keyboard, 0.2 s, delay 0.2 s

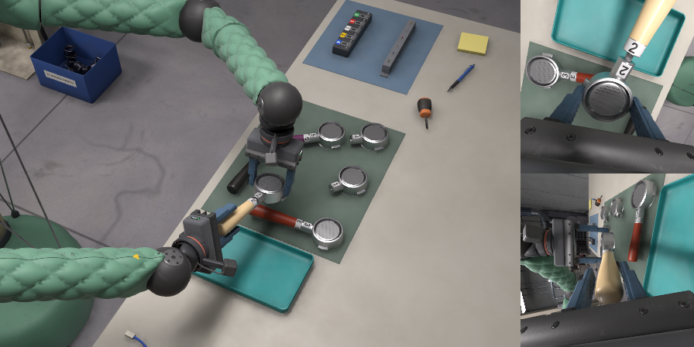R -96 1125 826, 51 34 79, 9 89 -44, 39. L -18 1164 948, -12 98 -18, -93 -4 37, 69. Camera 1291, -3 77 64, 100 3 0

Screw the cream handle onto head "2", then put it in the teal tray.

R> k13 q9 l20 L> x10
